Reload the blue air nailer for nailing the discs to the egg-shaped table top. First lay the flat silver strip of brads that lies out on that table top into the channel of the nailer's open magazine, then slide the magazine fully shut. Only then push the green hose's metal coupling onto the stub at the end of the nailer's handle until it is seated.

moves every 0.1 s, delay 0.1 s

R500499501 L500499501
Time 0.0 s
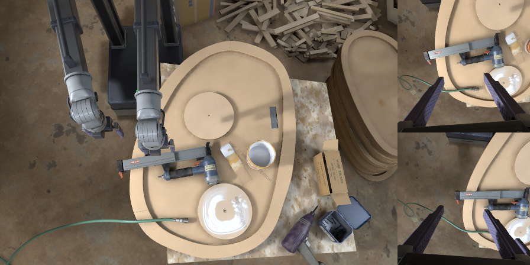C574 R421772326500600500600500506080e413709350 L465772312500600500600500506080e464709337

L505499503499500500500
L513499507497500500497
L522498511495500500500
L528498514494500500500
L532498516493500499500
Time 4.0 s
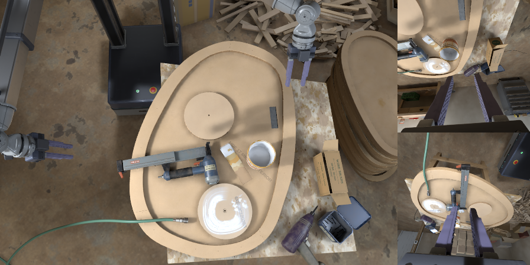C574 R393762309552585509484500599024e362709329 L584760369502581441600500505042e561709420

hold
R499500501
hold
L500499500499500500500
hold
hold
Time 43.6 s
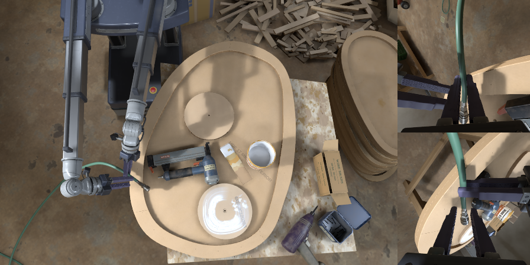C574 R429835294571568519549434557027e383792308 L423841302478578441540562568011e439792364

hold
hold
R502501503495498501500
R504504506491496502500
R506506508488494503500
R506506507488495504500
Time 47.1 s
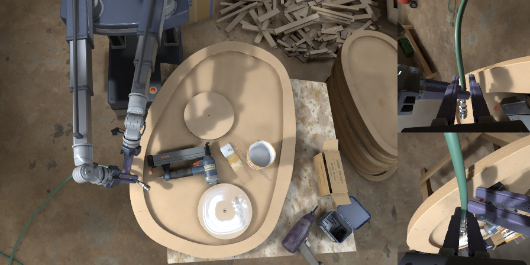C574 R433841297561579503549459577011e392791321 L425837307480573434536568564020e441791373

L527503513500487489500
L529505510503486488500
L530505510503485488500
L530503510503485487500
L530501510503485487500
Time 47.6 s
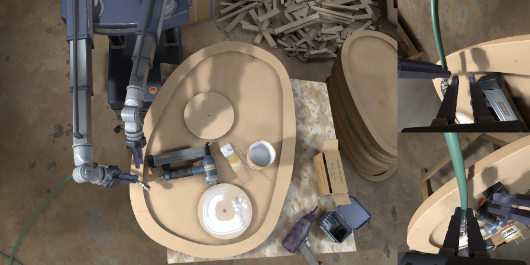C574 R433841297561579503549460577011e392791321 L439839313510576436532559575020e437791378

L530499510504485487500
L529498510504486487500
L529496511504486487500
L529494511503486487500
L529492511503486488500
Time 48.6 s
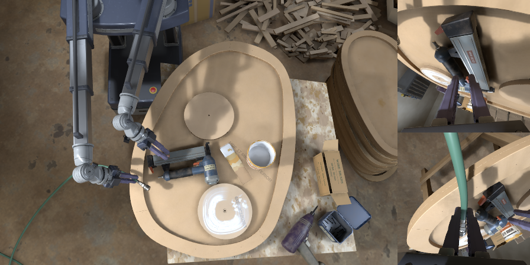C574 R433841297561579503549460577011e392791321 L469834321566568468509535593020e432791366

L529506482514487499523
L527507478515488501500
L526506478515488502522
L526504478515488502500
L523501481513490501509
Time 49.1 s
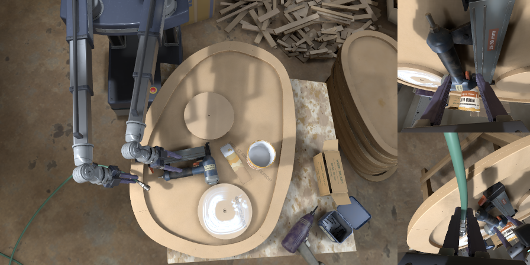C574 R433841297561579503549460577011e392791321 L481837312568573497490513599053e440791342

L518499486510492501500
L510498492506495500500
L505498497
hold
L500499501500500500500
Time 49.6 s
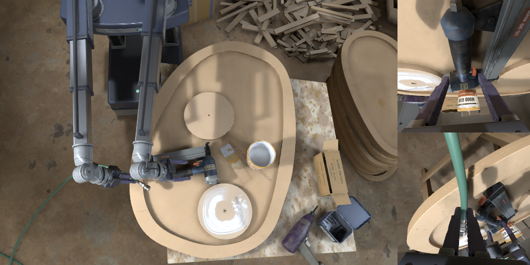C574 R433841297561579503549459577011e392791321 L488837307567573513480500598058e447791324

hold
L500500500
L501505501499501504500
L501512501498501509500
L502516502498501512500
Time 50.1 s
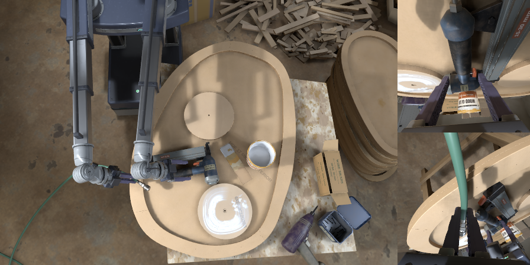C574 R433841297561579503549459577011e392791321 L488839306564576512481500598058e448791324

L500516501498501513500
L501515501497500513500
L500515501497500514500
L500513501497500514500
L500511501498500513500
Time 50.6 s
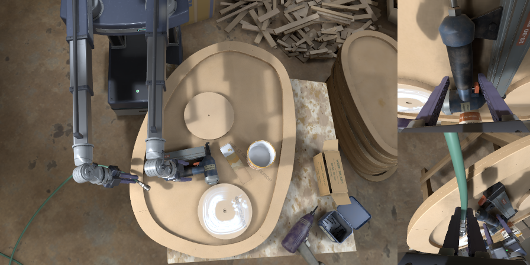C574 R433841297561579503549459577011e392791321 L489848307543590508482500598058e461791327

L500508501498500511500
L500505501498500508500
L500502501
L500500500500500502500
hold
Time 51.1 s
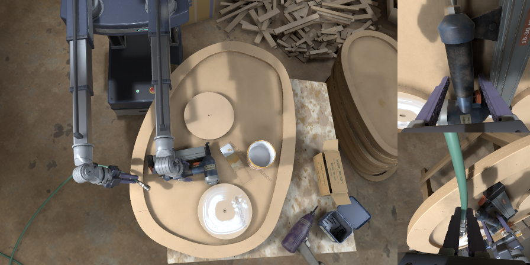C574 R433841297561579503549459577011e392791321 L489851307532595506482500598058e467791328

L500499501500500500460
L500498501500500499460
L500498501500500499460
hold
hold
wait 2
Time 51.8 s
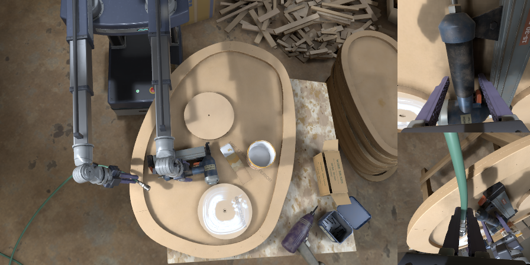C574 R433841297561579503549459577011e392791321 L489851307532595506481500598058e467791328

hold
L500499501500500500460
L500499501500500500460
L500499501500500500461
hold
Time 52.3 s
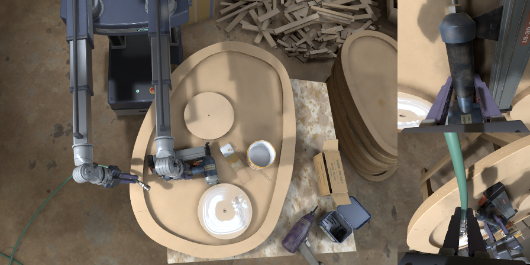C574 R433841297561579503549459577011e392791321 L489851307532595506481500598038e467791328

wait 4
R499497501 L500497501
R499492501e500493500 L500492501e500493501
R500487501e500488500 L500487501e500488501
R500486502e500488500 L500485502e499488500
L499488502
L498493501
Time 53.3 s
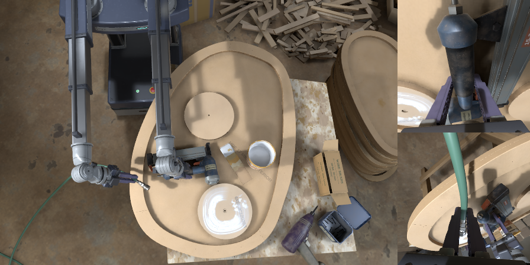C574 R433837297561579503549459577011e392788321 L489847307531595506481500598039e467788328

hold
hold
hold
hold
R498499501500497501500 L498496501500500501500
R497501501499492503500
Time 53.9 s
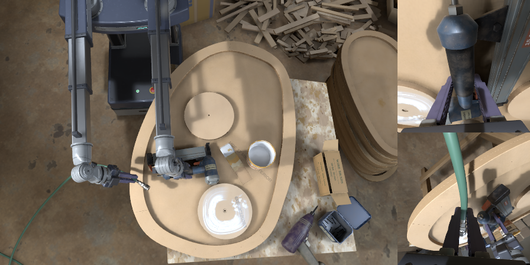C574 R433837297561579503548459578011e392788321 L489847307532595506481500598038e467788328

R496503501498487504500 L498497501500500502500
R495504501498484504500 L499499501500500503500
R496504501498482504500 L499500501500500504500
R497505501498483504500 L499500501499500504500
R499505501497482504500 L499500501499500504500
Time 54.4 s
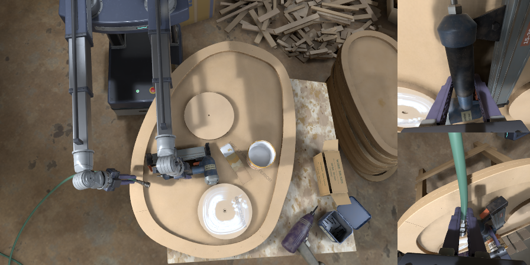C574 R431839297554583515529465589011e394787314 L488847307528596505482500598039e468787329

R500505501496482504500 L500499501500500504500
R502504500496482503500
R503504501496483503500
R504504501496482503500
R505504501496483503500
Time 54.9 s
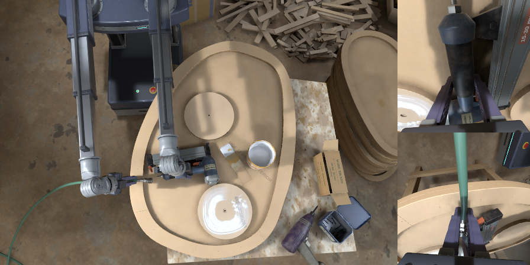C574 R432842297541588525500473596011e402787307 L488848306525597505482500598038e470787329

R505503500497486503500
R504502501498491502500
R502501501499495501500
R500500501499498500500
hold
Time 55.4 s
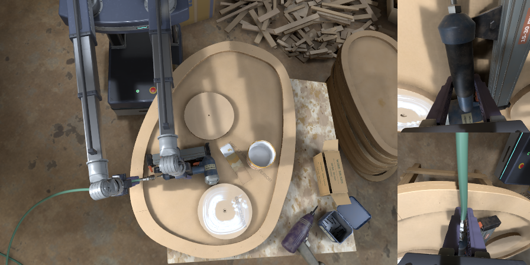C574 R434844297534590527486476596011e407787305 L488848306525597505482500598038e470787329

hold
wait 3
R502499501
R504498501
R507498501
R507498502501499499500
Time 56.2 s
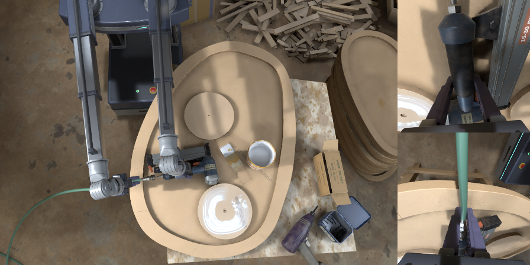C574 R435844297535590527486477596011e408787306 L488848306525597505482500598038e470787329

R507499502
R507499502
R507500502500500500500
R506500502
hold
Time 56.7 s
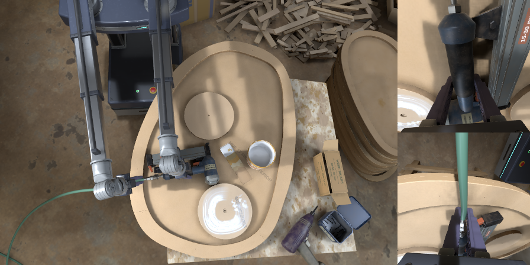C574 R439844298535590528485476596011e411787305 L488848306525597505482500598038e470787329

hold
hold
R502499502 L498498501500500501500
R505499502 L497498501
R507498502500500499500 L495498501500500502500
R505498501 L494498500
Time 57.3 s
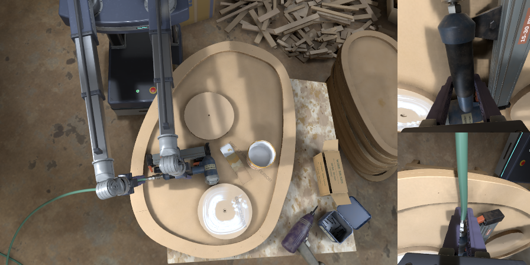C574 R441844298535590528485476596011e413787306 L488848306525597505482500598038e470787329

R507497502500500498500 L492498500500500503500
R508497502500500497500 L490499500499500503500
R510496503 L488499500499500504500
R511496503501501497500 L486499500
hold
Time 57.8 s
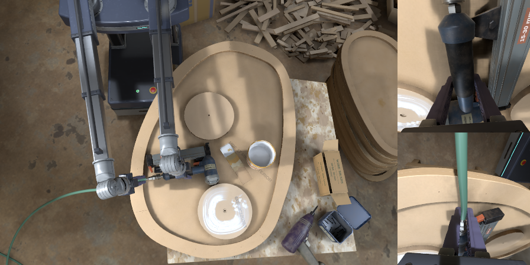C574 R441844298535590527485477596011e413787306 L488848306524597504481501598038e471787329

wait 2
R509497503500500497500 L489498500
R506498502500500498500 L492498500500500501500
R504499502500499499500 L495498501
R501499502 L498497501500500500500
R499499502500500500500 L501496502501500499500
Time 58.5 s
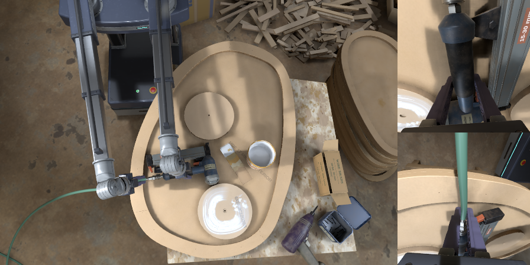C574 R440844298535590527486476596011e413787306 L488848306524597504481500598038e471787329

R497499501500500500500 L503496502
hold
L502496502500500499500
hold
R496499500500500501500
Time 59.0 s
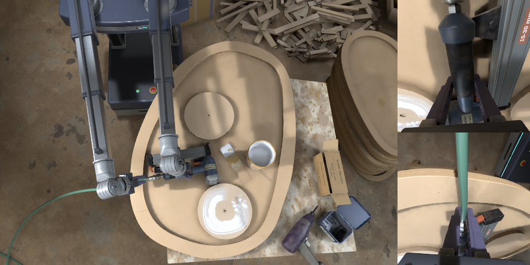C574 R440844298535590527485476596011e413787306 L489848307525597504482500598038e471787329

hold
R497499500
L501496501
R499498501500500500500 L500496501501500500500
R500498501500500499517 L499497501
hold
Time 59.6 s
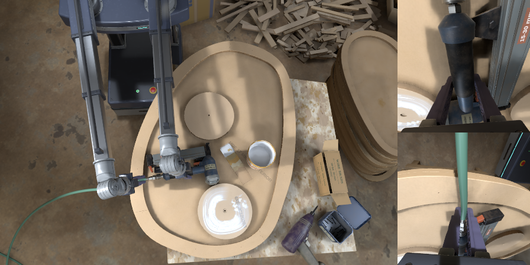C574 R441844298535590527486476596011e413787306 L489848306524597504482500598038e471787329

hold
hold
hold
hold
R498496500501501497500
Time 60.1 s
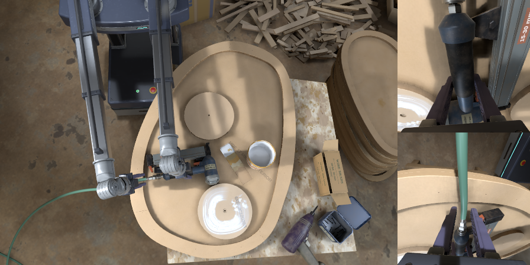C574 R441844298535590527486476596028e413787306 L489848306525597504482500598038e471787329

R497491499501502492500
R494486497502503487500
R491482496502503484500
R484479494502504483500 L499496501
R476477492503504483500
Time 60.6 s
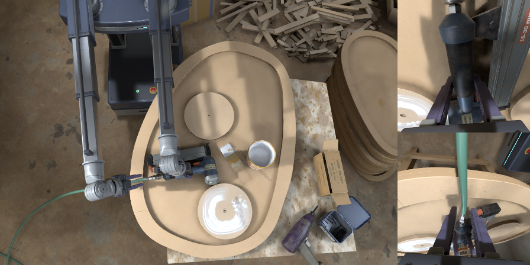C574 R438839296551582528485477596028e404787304 L489848306525597504482500598038e471787329

R472477492503504484500
R474479492502503486500
R481484495501502490500
R490491498
hold
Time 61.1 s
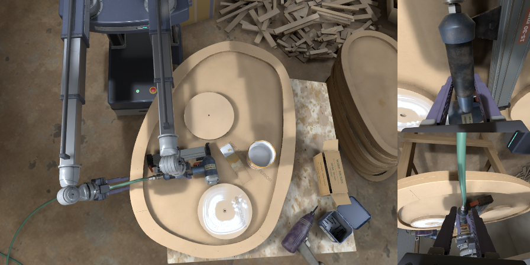C574 R427830292568568527485477596028e383787301 L488848306525597504482500598038e471787329

hold
hold
R500500501e500504499 L499499502e499504499
R500504501e500508499 L499503502e499508499
R500507501e499511499 L499506501e499511499
R500506501e499509500 L499505501e501509499
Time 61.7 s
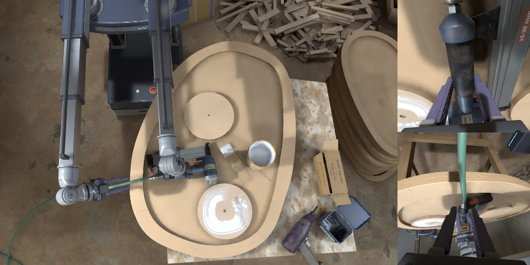C574 R426831292569567527485477596028e382788301 L488849307525597505482500598039e470788329

Re499505500 L500501501e504505500
Le504503503
hold
hold
hold
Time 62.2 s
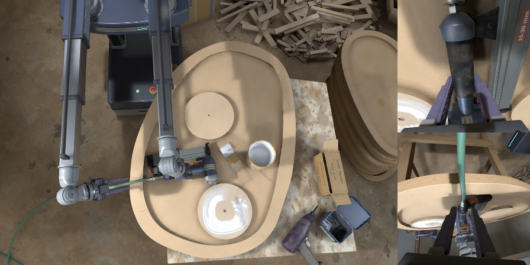C574 R426832293569567527485477596028e382790301 L488850307525597506482499598038e470790328

L500499500500500500500
hold
hold
hold
L501501500499500500519
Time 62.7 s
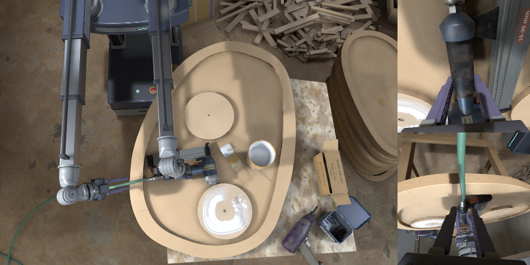C574 R426832293569567527485477596028e382790301 L488850307526596507482498598038e470790327

hold
hold
hold
L500498501
L499498501
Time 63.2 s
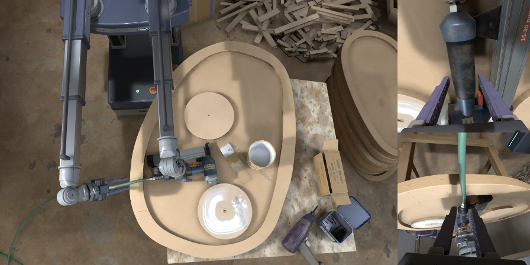C574 R426833292569567527485476596028e382790301 L488851306525597506482499598057e470790328

hold
hold
hold
R500497501 L500497501
R500491501e500493500 L500492501e500493500
R500483501e500485500 L500483501e500485499
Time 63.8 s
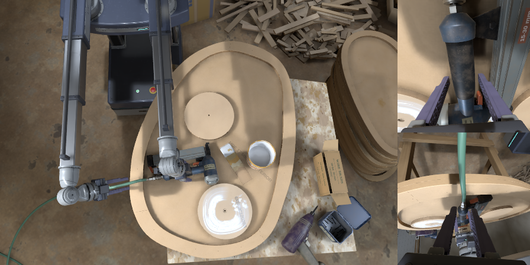C574 R426833292569567527485476596028e382790301 L488851306525597506482499598057e470790328

R500474501e499479500 L500475501e499479499
R499469501e497476499 L500469501e498476499
R499467501e496476499 L500467501e497476498
R500470501e498476499 L500469500e498476499
R500470501e500476500 L500468500e499476499
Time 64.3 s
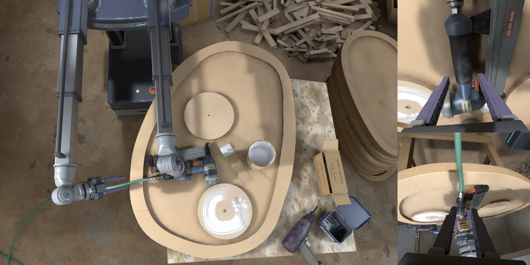C574 R426822292570566527485476596028e381780300 L488841306527596506482499598057e469780328

R500472501e500476500 L500469501e500476499
R500476501e501476501 L500473501e502476500
R500483501e503481501 L500481501e504481501
hold
R500498501 L500498501
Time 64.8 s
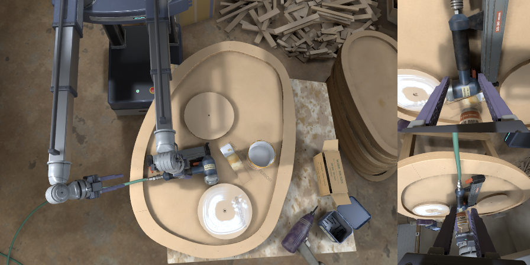C574 R426810292569567527485476596028e382768301 L488829306526596506482499598057e470768328

hold
hold
hold
hold
hold
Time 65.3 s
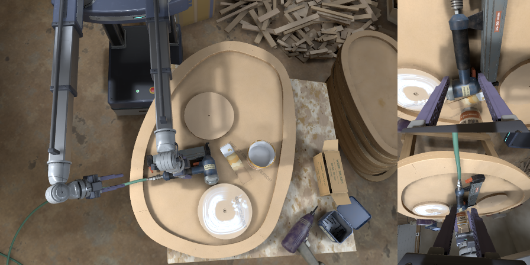C574 R426810292569567527485476596028e382768301 L488829306525597506482499598057e470768328

hold
hold
hold
hold
hold
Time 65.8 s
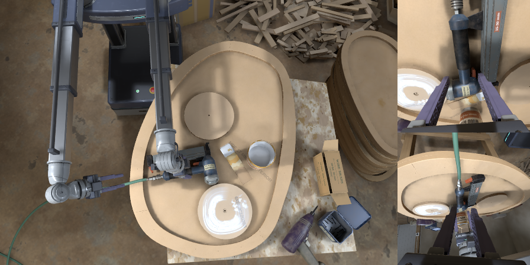C574 R426810292569567527485476596028e382768301 L488829306525597506482499598057e470768328

done
